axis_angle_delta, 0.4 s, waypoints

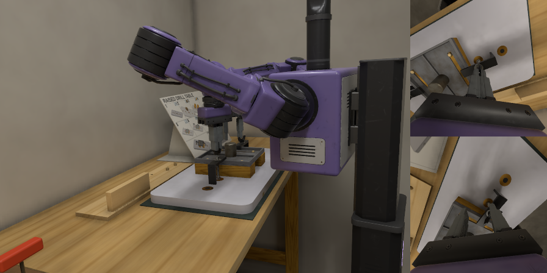R 403 -151 114, 0 1 -100, -63 -78 -1, 49. L 333 87 132, 0 0 -100, 43 90 0, 3. Base. Camera -186 945 363, 53 -82 -20, -84 -53 -6

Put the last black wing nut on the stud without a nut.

right position: -4.9 2.1 -0.1; rotation: -0.02 0.00 1.00 17.2; gripper: 5.1
left position: -0.1 -0.1 0.0; rotation: 0.69 -0.72 0.04 0.1; gripper: 0.0
base: 0.0 0.0 0.0
